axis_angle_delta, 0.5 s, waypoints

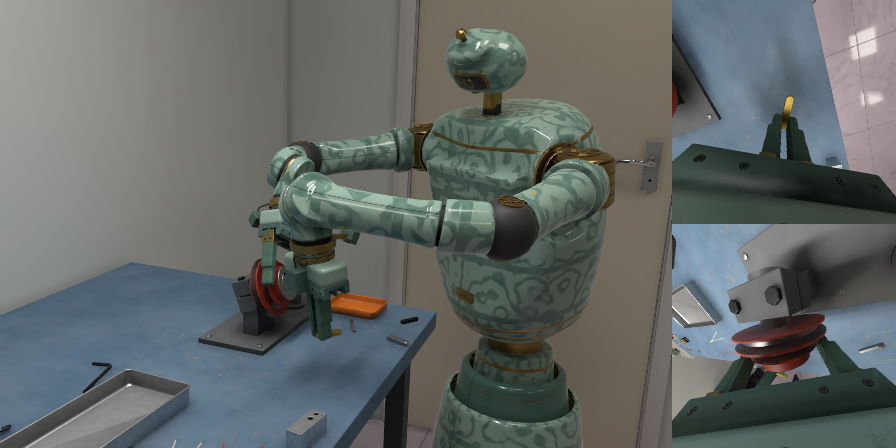R 610 48 105, 26 44 -86, -78 -43 -46, 82. L 613 206 78, -12 0 -99, -11 99 1, 9. Camera 1066 1092 496, -46 -86 -24, -88 47 2

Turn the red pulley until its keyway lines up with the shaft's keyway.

right position: 0.0 0.0 0.2; rotation: -0.61 0.73 0.32 18.3; gripper: 7.8
left position: -0.1 0.4 1.1; rotation: 0.04 -0.16 0.99 14.9; gripper: 0.0
